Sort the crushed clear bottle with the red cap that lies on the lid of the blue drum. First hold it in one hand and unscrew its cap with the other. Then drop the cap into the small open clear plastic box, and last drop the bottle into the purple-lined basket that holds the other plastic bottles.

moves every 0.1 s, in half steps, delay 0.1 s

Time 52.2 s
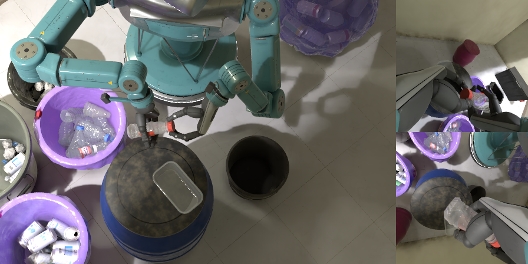C571 R483889376511544411533583545002t515532621i521556622m505541620e404852422 L499879387407535496474438574022t517472625i524434626m506436625e572912418

L502498501597464499500e518414449
L501498503580470500500e523432467
L502498501552480502500e520458483
L502500501525492502500
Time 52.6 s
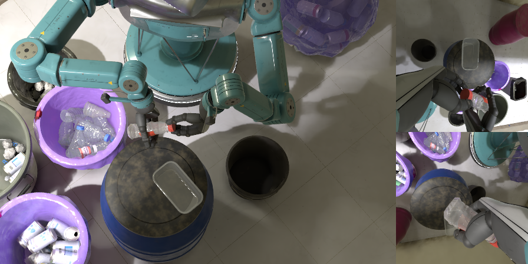C571 R483889376511544411533583545002t515532621i521556622m505542620e405852422 L499879387407537497463408515022t516473625i524435626m506436625e575894406

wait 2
L499500502t500490498i499506498m500503499
Lt500497500i500502500m500501500
Lt500501500i500499500m500499500
Lt500501500i500498500m500499500
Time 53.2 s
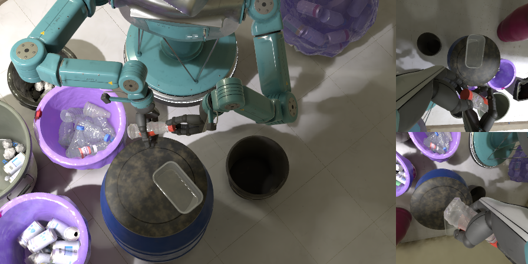C571 R483889376511544411533583545002t515532621i521556622m505542620e405852422 L499878387407537498463408508024t516474625i524435626m506436625e576892405

Lt500502500i499498500m500498500
Lt500502500i499498500m500497500
Lt500506500i500494500m500493500
Lt499506499i500492499m500492500
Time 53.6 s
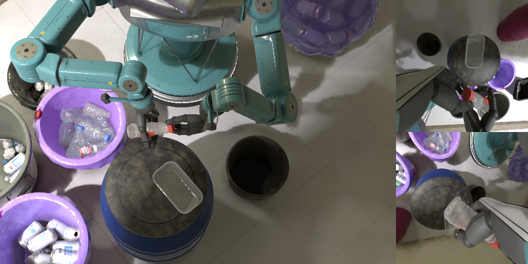C571 R483889376511544411533583545002t515532621i521556622m505541620e404852422 L499878387407537498463408509029t516476625i523432626m506433625e576892405

Lt499504499i500494499
hold
Li501500500
Li500501500m500499500
L500500500496502501500
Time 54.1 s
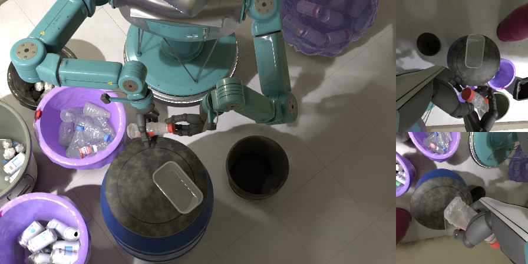C571 R483889376511544411533583545002t515532621i521556622m505541620e404852422 L499878387407537498463408509040t515481624i524425625m506426625e576892406

L500500500477506499500e531486502
L500500500456514499500e561472505
L502500501432524497500e569480514
L502502501415530496500
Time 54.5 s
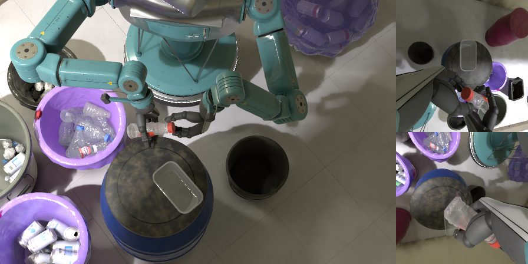C571 R483889376511544411533583545002t515532621i521556622m505541620e404852422 L499878387407537496464412532040t515481624i524426625m506426625e582889406

L502502501405534495500
L502502501407532495500
L502502501421528498500
L500502500440522498500
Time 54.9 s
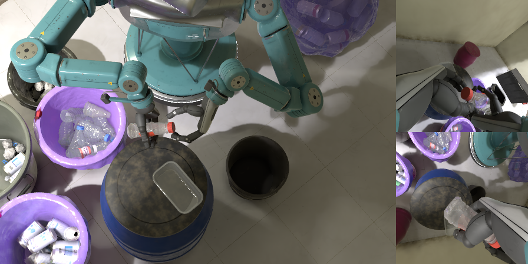C571 R483889376511544411533583545002t515532621i521556622m505541620e404852422 L499879387407537494476454585040t515481624i524426625m506426625e595892412

L501500498466512500500
L500500500
hold
hold
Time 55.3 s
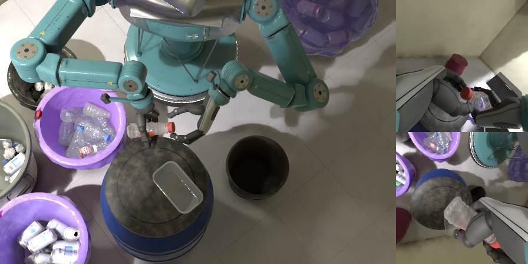C571 R483889376511544411533583545002t515532621i521556622m505541620e404852422 L500879387407535493483473595040t515481624i524426625m506426625e600896418

L499500491503508503500t500497500i500503500m500503500
L499500485506514506500t500495500i500504500m500505500
L500500487504510506500i500504500m500505500
Lt500496500i500504500m500505500
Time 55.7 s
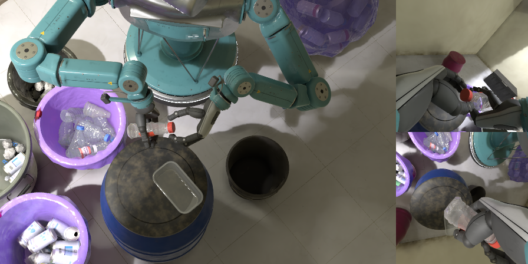C571 R483889376511544411533583545002t515532621i521556622m505541620e404852422 L499879385406533500489470595034t515478624i524429625m506429625e602896419

Lt500496500i500504500m500505500
Lt500496500i500504500m500505500
L500500500t500501500i500504500m500505500
L500500500504500501500i500504500m500502500
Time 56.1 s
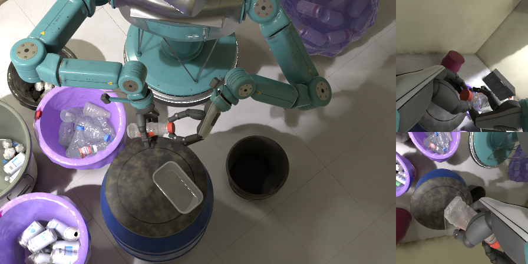C571 R483889376510544411533583545002t516532621i521556622m505541620e404852422 L499879385405532500490470595026t515475625i524433625m506434625e602896419

L500500500516494501500i500504500m500500499
L500500500535488501500i500504500m500499500
L500498500557480499500t500494499i500501500m500503499
L499498502574476499500t501489498i500502499m500505499
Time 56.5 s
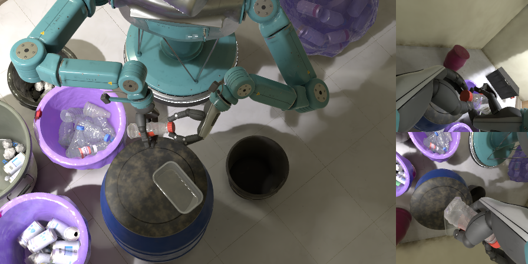C571 R483889376511544411533583545002t516532621i521556622m505541620e404852422 L499879385405532500485454587027t515477624i524437626m506435625e600895417

L499500502582472499500t501491498i500501499
L500500500582472501500t501492499i499502499
L500500500570476499500t501491498i499503499m500506498
L500498500554482501500t501490498i499504499
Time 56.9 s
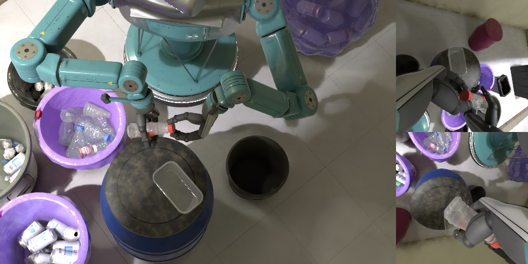C571 R483889376511544411533583545002t516532621i521556622m505541620e405852422 L499879385405532500471415543024t515474624i524436625m507436625e590890409

L504498501530490499500t501489497i499505498m500507497
L508498501511496499500t501488497
L506498500t501490498i499504499m499506498
Lt501492499i500503500m499505499
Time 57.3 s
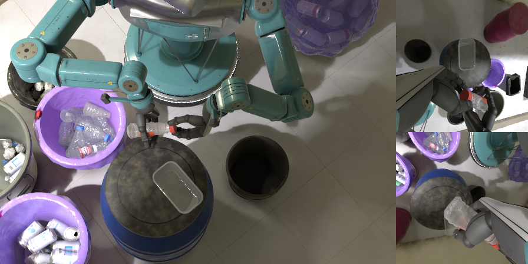C571 R483889376511544411533583545002t516532621i521556622m505541620e404852422 L500878385405532500469408524023t515474624i523436625m507436625e587888407

hold
Lm500505498
L503500499
L511496499
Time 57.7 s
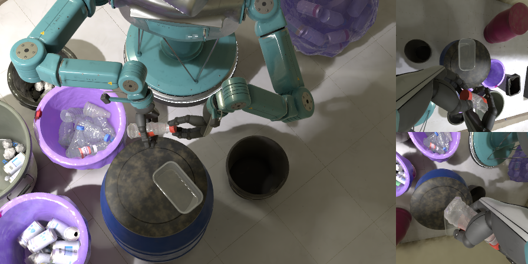C571 R483889376511544411533583545002t516532621i521556622m505541620e404852422 L500878385405532500469408524023t516474625i524436625m506436625e587888407

R497502501 L521494500
R480508504502500501500 L528492498497502497500
R457516509 L528494492496504492500e522482503
R434526523505500504500 L516500484492506485500e518468495
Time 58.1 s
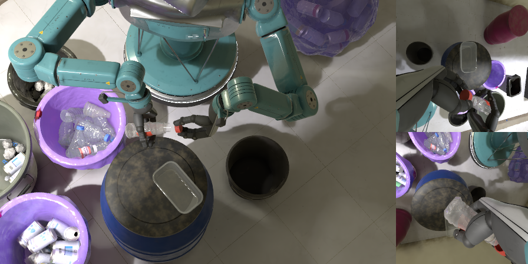C571 R480890377510545411533582546002t516532621i521556622m505541620e403853423 L505877385406534500467409526023t516474625i524436625m506436625e590888408

R418534534511500506500 L505508478490506480500e509460490
R411538543513498506500 L497512478488506479500e495466488
R410538545513498506500 L493514477488506479500e485474487
R412540545514498509500 L491514476488506477500e486470485
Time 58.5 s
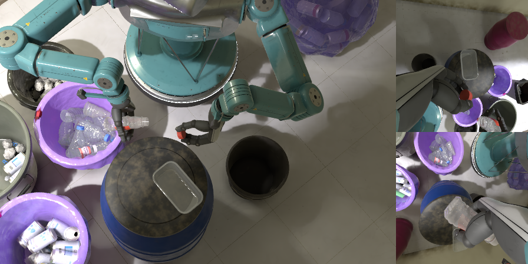C571 R463897385510551415530580552002t516532621i521556622m505541620e390856432 L506879380411546501457416534023t516474625i524436625m506436625e592881406

R413542543514500509500 L491514476488506477500e488462486
R416546545512500508500 L490514478488506477500e485468487
R422552548513500506500 L490514478488506477500e479476487
R427560550515500507500 L488516477488506477500t499492498e480472489
